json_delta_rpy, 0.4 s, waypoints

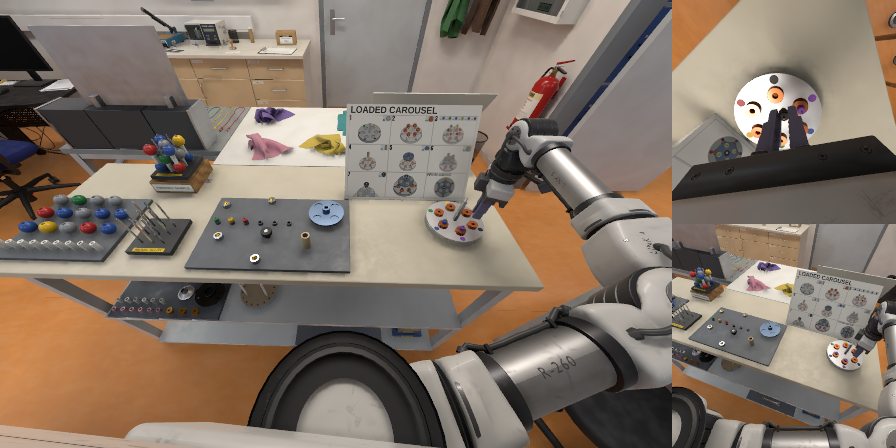R 717 -354 94, 0 1 -100, -95 31 1, 13. Base. Camera 248 6 544, 66 5 -75, 8 -100 0

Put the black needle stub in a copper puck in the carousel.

{"arm": {"position": {"x": 8.5, "y": -14.4, "z": -25.9}, "rotation": {"roll": -0.5, "pitch": -0.3, "yaw": 0.0}, "grip": 0.00}, "base": {"forward": -0.1, "left": -0.2, "turn_left": 0.0}}
